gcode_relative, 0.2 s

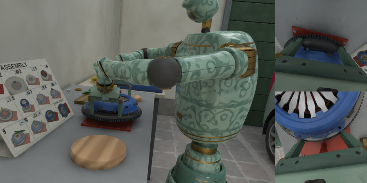R 422 -231 74, 11 35 -93, 95 -31 0, 110. L 502 15 75, -10 -32 -94, 95 -30 0, 109. Base. Camera 589 902 386, -23 -95 -23, -97 22 9

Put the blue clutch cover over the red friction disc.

T1 G91 G1 X0.1 Y-0.1 Z-1.1 A0.2 B0.2 C0.0 S109.6
T2 G91 G1 X0.1 Y-0.1 Z-1.1 A0.0 B0.0 C0.0 S110.0
